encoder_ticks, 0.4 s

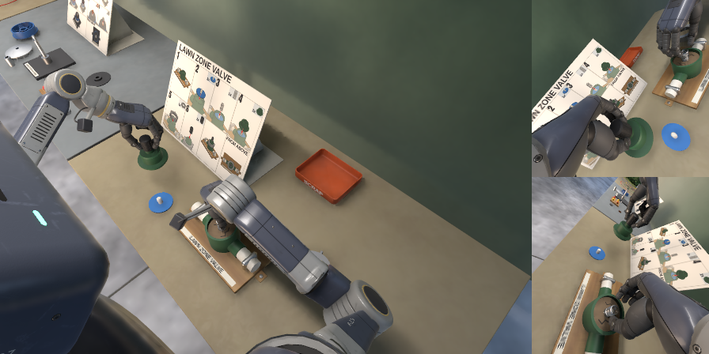R joints 8 45 -67 101 32 -79 21, 406 107 120, 0 -1 -100, 63 78 -1, 34, tips 15 23 124, 21 71 125, 4 72 125, -12 73 122, -27 75 109. L joints 69 65 -63 77 86 -84 -49, 508 372 174, 0 0 -100, -65 76 0, 22, tips 15 -27 124, 24 -65 125, 5 -63 125, -11 -42 56, -22 -42 51. Torso joints 644. Base. Camera 57 -209 831, 56 28 -78, 41 -91 -4
2134,2560,1280,3192,2408,1149,2288,34,15,23,124,21,71,125,4,72,125,-12,73,122,-27,75,109,2832,2786,1336,2927,3030,1091,1489,22,15,-27,124,24,-65,125,5,-63,125,-11,-42,56,-22,-42,51,644,0,0,2048

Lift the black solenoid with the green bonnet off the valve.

2153,2524,1256,3176,2379,1190,2272,36,15,21,124,21,72,125,4,73,125,-13,73,122,-27,75,109,2763,2848,1363,2630,3070,1089,1275,7,17,-48,117,22,-53,121,5,-55,121,-11,-42,56,-21,-41,52,644,0,0,2048
